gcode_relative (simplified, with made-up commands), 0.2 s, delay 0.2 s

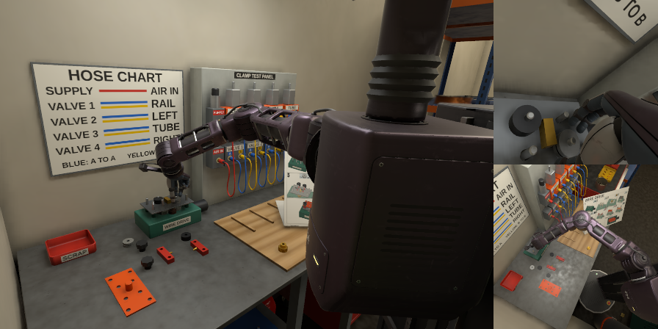R 476 -531 98, -1 0 -100, 0 -100 0, 40, tips 12 13 105, 20 65 106, 5 65 105, -8 34 55, -18 33 50. Base. Camera 203 325 497, 4 -95 -30, -100 -5 4

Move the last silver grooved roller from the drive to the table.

G91 G1 X0.0 Y0.0 Z0.0 A0.0 B0.0 C0.0 S39.8
